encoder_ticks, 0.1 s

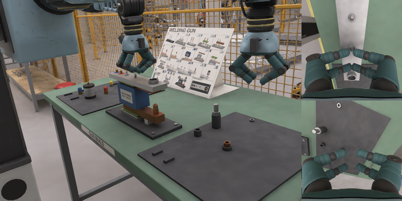R joints 89 73 -97 100 -92 82 -82, 461 -384 165, 0 0 -100, 32 -95 0, 18, tips 19 -17 109, 19 17 109, -19 17 109, -19 -17 109. L joints 86 16 -96 113 -96 85 97, 333 -22 163, 0 0 -100, 100 0 0, 5, tips 19 10 109, 19 -11 110, -19 -6 108, -19 7 108. Torso joints 805. Base. Camera -129 -778 381, 52 79 -33, 81 -58 -9
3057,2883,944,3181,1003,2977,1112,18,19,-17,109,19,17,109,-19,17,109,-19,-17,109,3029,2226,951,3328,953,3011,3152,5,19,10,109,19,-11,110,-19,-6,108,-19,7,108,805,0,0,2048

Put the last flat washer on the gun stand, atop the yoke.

3057,2883,944,3181,1003,2977,1113,18,19,-17,109,19,17,110,-19,17,110,-19,-17,109,3029,2222,953,3322,953,3011,3151,0,19,8,108,19,-6,106,-19,-5,107,-19,5,106,805,0,0,2048
